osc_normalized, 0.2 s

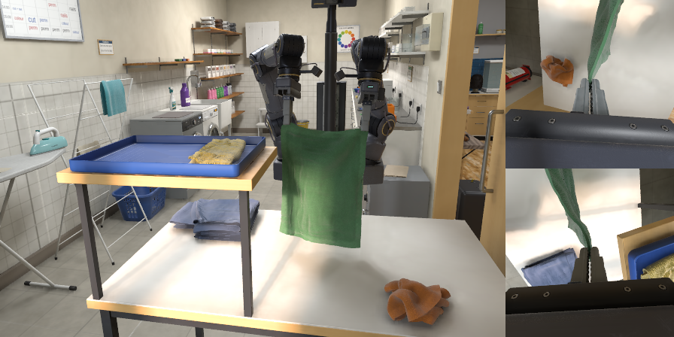R 599 -93 1228, 23 -1 -97, 96 -15 23, 3. L 599 132 1211, 25 -6 -97, -97 -4 -24, 3. Base. Camera 1798 93 1415, -94 -23 -27, -23 97 -3

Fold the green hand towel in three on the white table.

[0.015, -0.004, -0.010, -0.024, -0.013, 0.136, 0.92, 0.004, -0.002, 0.059, 0.055, 0.005, -0.009, 0.92, 0.000, 0.000, 0.000]
